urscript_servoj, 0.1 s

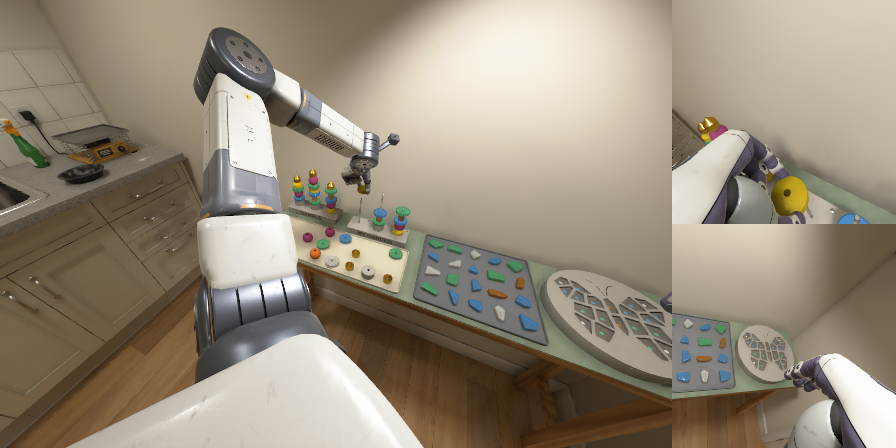R joints 117 15 -78 101 -98 101 -96, 477 31 423, 0 0 -100, 100 0 0, 96, tips 15 -12 123, 21 106 124, 4 106 125, -13 107 122, -28 104 102. L joints -16 123 -16 99 71 -50 128, 486 637 208, 32 0 -95, 0 -100 0, 22, tips 15 -21 124, 15 -71 125, 6 -45 63, -10 -42 56, -22 -42 51. Torso joints 687. Base. Head 63 40. Camera 89 76 609, 35 68 -64, 89 -46 0
servoj([2.0343, 0.2640, -1.3579, 1.7638, -1.7145, 1.7653, -1.6743]) # right
rq_move(0) # right
set_thumb([0.015, -0.012, 0.123]) # right
set_index([0.021, 0.106, 0.124]) # right
set_middle([0.004, 0.106, 0.125]) # right
set_ring([-0.013, 0.107, 0.122]) # right
set_little([-0.028, 0.104, 0.102]) # right
servoj([-0.2769, 2.1529, -0.2736, 1.7320, 1.2412, -0.8715, 2.2343]) # left
rq_move(197) # left
set_thumb([0.015, -0.021, 0.124]) # left
set_index([0.015, -0.071, 0.125]) # left
set_middle([0.006, -0.045, 0.063]) # left
set_ring([-0.010, -0.042, 0.056]) # left
set_little([-0.022, -0.042, 0.051]) # left
set_torso([0.687])
set_base([0.000, 0.000, 0.0000])
set_head([1.0937, 0.6941])

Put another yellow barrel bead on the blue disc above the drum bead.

servoj([2.0354, 0.2643, -1.3566, 1.7621, -1.7133, 1.7656, -1.6756]) # right
servoj([-0.4203, 2.2107, -0.0980, 1.6821, 1.3168, -0.9102, 2.2305]) # left
rq_move(237) # left
set_thumb([0.016, -0.032, 0.122]) # left
set_index([0.017, -0.060, 0.123]) # left
set_middle([0.006, -0.044, 0.063]) # left
set_ring([-0.011, -0.043, 0.056]) # left
set_little([-0.021, -0.041, 0.052]) # left
set_base([0.000, 0.000, 0.0001])
set_head([1.0924, 0.6933])
